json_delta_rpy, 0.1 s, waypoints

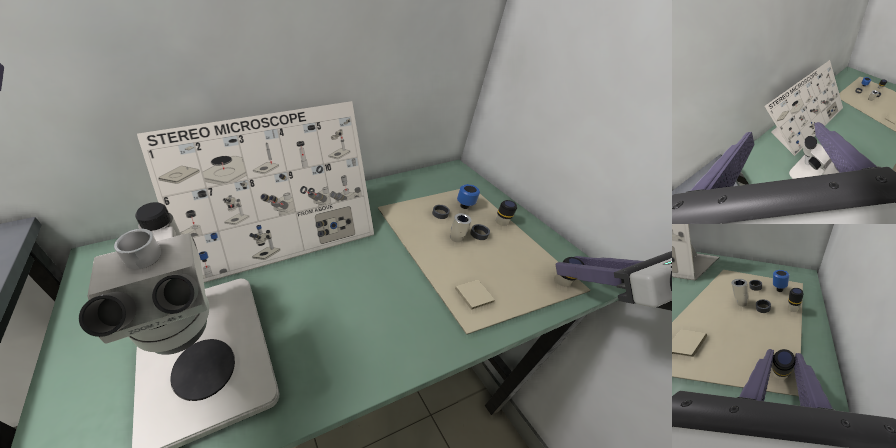R 479 -541 771, 76 13 -64, 17 -99 0, 35. L 504 272 1164, 69 -33 -65, -43 -90 0, 103. Base. Camera 153 -15 1246, 74 -13 -66, -18 -98 0

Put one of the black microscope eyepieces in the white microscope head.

{"right": {"position": {"x": 0.2, "y": 1.0, "z": 7.0}, "rotation": {"roll": 0.0, "pitch": 0.3, "yaw": -0.3}, "grip": 0.20}, "left": {"position": {"x": 0.1, "y": -0.2, "z": 0.1}}}
